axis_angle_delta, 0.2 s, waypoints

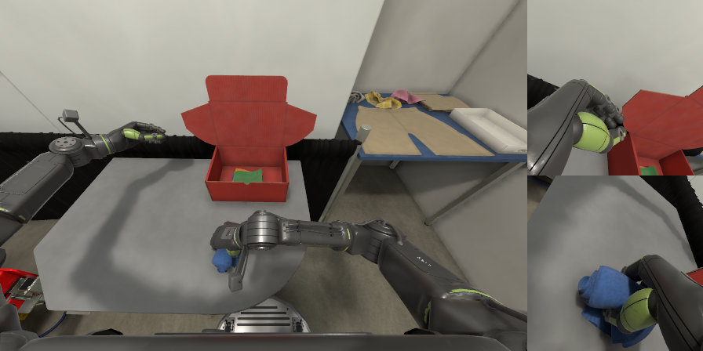R 284 107 810, 1 0 -100, 34 94 0, 18, tips 15 32 124, 21 64 125, 4 66 126, -13 61 122, -28 63 109. L 604 350 1011, 18 -95 -27, -98 -19 1, 3, tips 15 -38 124, 21 -57 125, 4 -56 125, -12 -57 121, -28 -59 109. Base. Head 0 48. Camera 101 3 1361, 67 0 -74, 0 -100 0

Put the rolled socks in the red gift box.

right position: 0.0 0.0 1.0; rotation: 0.30 -0.28 0.91 0.1; gripper: 1.7; thumb: -0.1 0.1 0.0; index: 0.0 -0.1 0.0; middle: 0.0 0.0 0.0; ring: 0.0 -0.1 0.0; little: 0.0 0.0 0.0
left rotation: 0.77 -0.55 -0.33 0.1; gripper: 0.4; thumb: 0.0 0.0 0.0; index: 0.0 0.0 0.0; middle: 0.0 0.0 0.0; ring: 0.0 -0.1 0.0; little: 0.0 0.0 0.0
base: 0.0 0.0 0.0
